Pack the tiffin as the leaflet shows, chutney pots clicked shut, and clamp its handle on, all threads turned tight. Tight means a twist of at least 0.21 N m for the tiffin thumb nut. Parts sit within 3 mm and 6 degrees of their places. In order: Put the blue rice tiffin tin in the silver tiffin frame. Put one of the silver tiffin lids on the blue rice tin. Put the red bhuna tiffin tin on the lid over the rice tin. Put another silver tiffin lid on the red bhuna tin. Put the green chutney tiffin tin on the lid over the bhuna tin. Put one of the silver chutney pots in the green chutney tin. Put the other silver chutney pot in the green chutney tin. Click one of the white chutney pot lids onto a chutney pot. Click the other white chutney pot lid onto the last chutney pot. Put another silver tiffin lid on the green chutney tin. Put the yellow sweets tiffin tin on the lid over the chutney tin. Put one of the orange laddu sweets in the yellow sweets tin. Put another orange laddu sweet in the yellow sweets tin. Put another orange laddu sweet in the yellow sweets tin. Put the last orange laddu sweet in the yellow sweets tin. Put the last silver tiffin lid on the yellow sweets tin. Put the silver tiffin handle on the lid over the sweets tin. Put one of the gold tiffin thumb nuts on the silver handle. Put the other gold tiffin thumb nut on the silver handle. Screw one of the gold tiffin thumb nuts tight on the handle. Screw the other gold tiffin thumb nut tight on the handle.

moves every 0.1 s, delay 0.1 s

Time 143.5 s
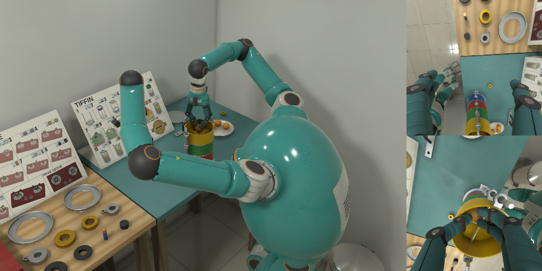C534 R500716592500600499595500469007t500488645i512512646m488512646e546664650 L450699529500600500435500576126t500575646i512426647m488426647e467663459

R500487500501504500500t500499500i500501500m500501500e504489497
R500472502501508500500t500493500i500507500m500507500
R501460510500513500500t500486500i500513500m500513500
R504459521500517500500t500485500i500514500m500514500
R507473536500517500500
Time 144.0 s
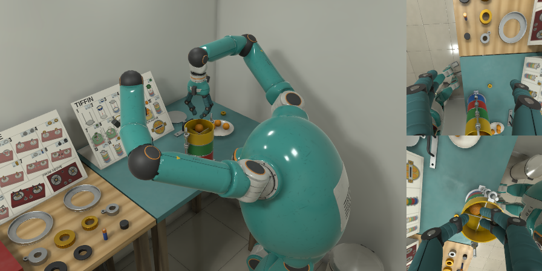C534 R501703595500600500589500455024t500479645i512520646m488519646e549659648 L450699528500600500435500576126t500575646i512426647m488426647e467663459

R510493549500517500500e534505519
R511514552501517500500e535512521
R511528548501516500500m500501500e534515519
R509536542500515500500
R508540538500515500500
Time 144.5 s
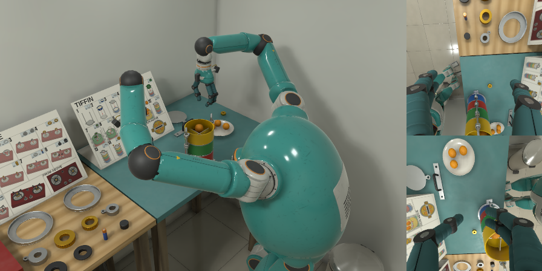C534 R506707620500600500570500429038t500472645i512528646m488527646e566662657 L450699529500600500436500576126t500575646i512426647m488426647e467663459

R508542537501515500500
R509543538501515500500
R509542538500515500500
R508542537500515500500
R508543537501515500500e516510504
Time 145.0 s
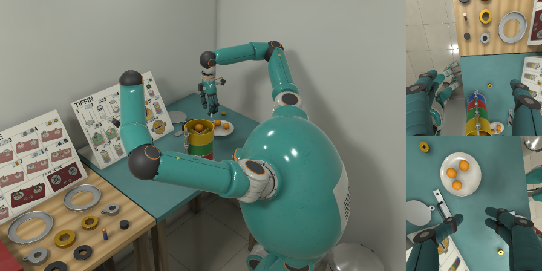C534 R511730641500600499547499412039t500472645i512528646m488527646e580673664 L450699529500600500435500576126t500575646i512426647m488426647e467663459

R508542536501515500500e514508503
R507535532500513500500
R506529525500510500500
R504516515501506501500
R501506506
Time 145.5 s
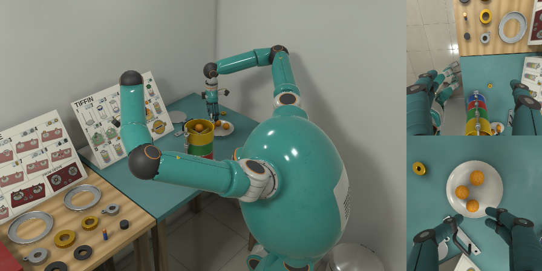C534 R515750658500600500524499403039t500472645i512528646m488527646e587678665 L450699529500600500435500576126t500575646i512426647m488426647e467663459

R500502501
hold
hold
hold
hold
R501509500
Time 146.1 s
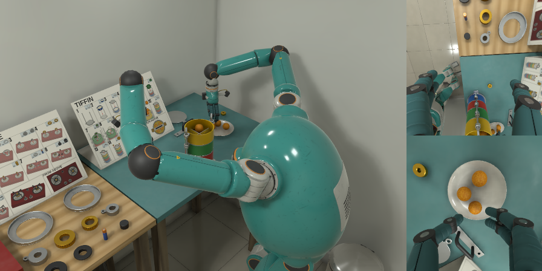C534 R515751659500600500524500403039t500472645i512528646m488527646e587678666 L450699529500600500435500576126t500575646i512426647m488426647e467663459

R501519499
R501522499500500499500
R500521500
R500517500
R501512500
